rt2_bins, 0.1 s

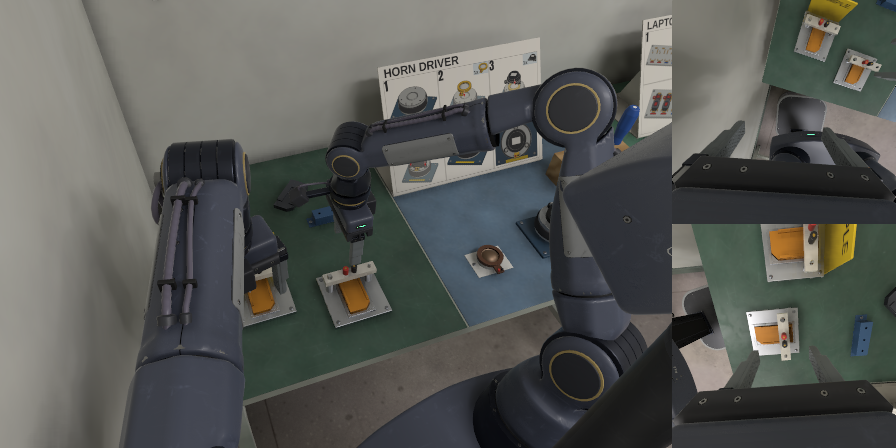R 471 -62 949, 0 0 -100, 98 -20 0, 70. L 336 193 1126, 0 0 -100, 0 -100 0, 110. Camera -36 276 1693, 56 -35 -75, -51 -86 1

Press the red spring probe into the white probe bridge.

1 128 128 128 128 128 128 92 128 128 128 128 128 128 0
